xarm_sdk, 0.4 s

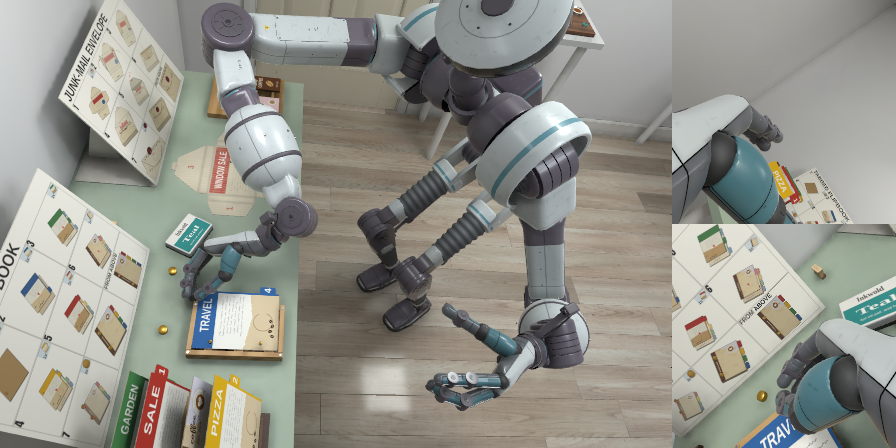R 811 58 852, 73 55 -41, 46 -84 -31, 7, tips 25 64 147, 30 91 155, 6 92 155. L 515 418 1033, 65 -76 8, -75 -65 -13, 119, tips 21 13 152, 30 -130 154, 6 -130 154. Base. Camera 928 509 1773, -41 -42 -81, -84 52 15
right.set_servo_cartesian([811.1, 58.2, 851.8, -143.2, -59.1, -4.0])
right.set_gripper_position(51)
right.move_thumb(25.0, 63.9, 147.1)
right.move_index(30.0, 91.3, 154.9)
right.move_middle(5.8, 91.5, 155.0)
left.set_servo_cartesian([515.4, 418.4, 1032.8, -59.7, -81.0, -169.6])
left.set_gripper_position(850)
left.move_thumb(21.3, 13.5, 151.9)
left.move_index(30.0, -129.6, 153.6)
left.move_middle(5.8, -130.1, 154.5)
base.move(0.0, 0.0, 0.0)

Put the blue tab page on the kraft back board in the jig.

right.set_servo_cartesian([805.5, 61.5, 852.6, -143.2, -59.1, -4.0])
right.set_gripper_position(49)
right.move_thumb(25.1, 64.0, 147.0)
right.move_index(30.2, 91.1, 154.8)
right.move_middle(5.4, 91.1, 155.5)
base.move(0.0, -0.1, 0.0)
